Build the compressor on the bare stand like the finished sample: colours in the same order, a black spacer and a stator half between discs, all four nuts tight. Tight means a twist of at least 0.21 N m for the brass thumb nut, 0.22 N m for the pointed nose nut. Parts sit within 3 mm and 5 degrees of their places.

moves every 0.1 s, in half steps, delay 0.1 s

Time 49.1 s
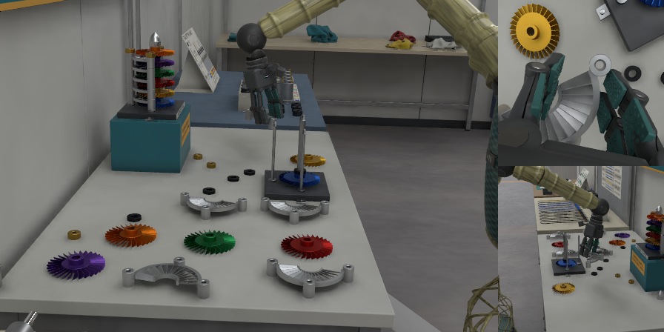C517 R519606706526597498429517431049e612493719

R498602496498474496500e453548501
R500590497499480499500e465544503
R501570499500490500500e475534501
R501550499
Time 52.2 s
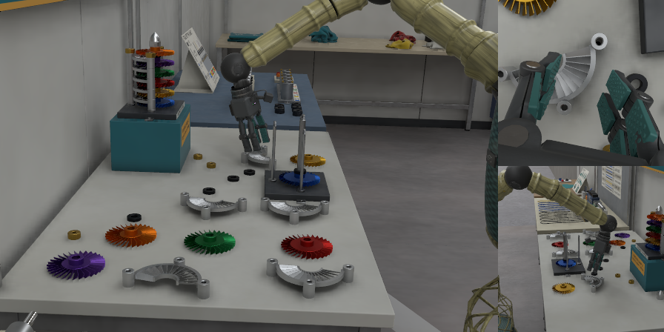C517 R510624707530595501461513409053e596508718

R467504516490460496500e477534498
R465504514490460496494
R465506517490460496500
R468506514491464495500
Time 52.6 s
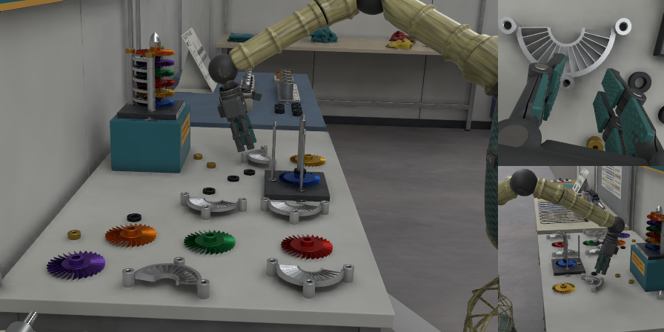C517 R502625711531595502491506401042e590515717

R475512510493472496500
R483518506497480497500
R492514503
R497504500500498500497
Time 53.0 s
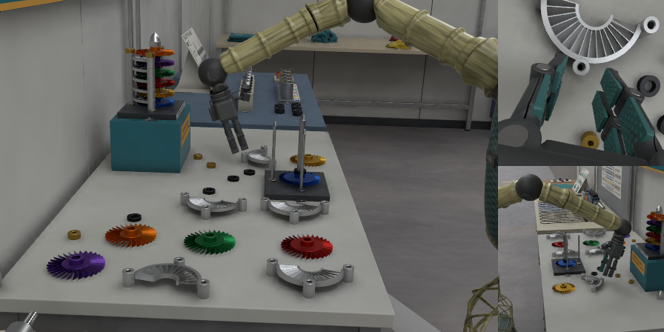C517 R497627714534594504511500401042e585521714

R501498499500500500497
hold
hold
hold
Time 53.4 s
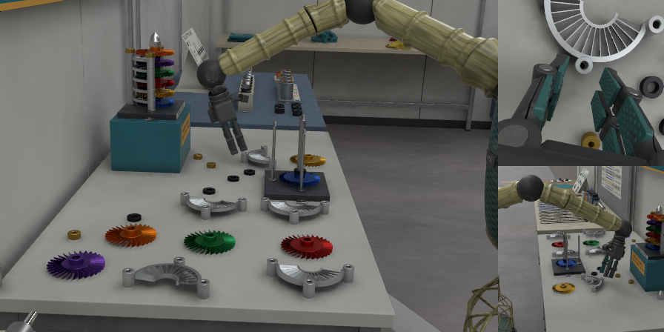C517 R496629714534594505514500401039e584521714

R501514499
R501528499
R500534500
R500530500e497518506
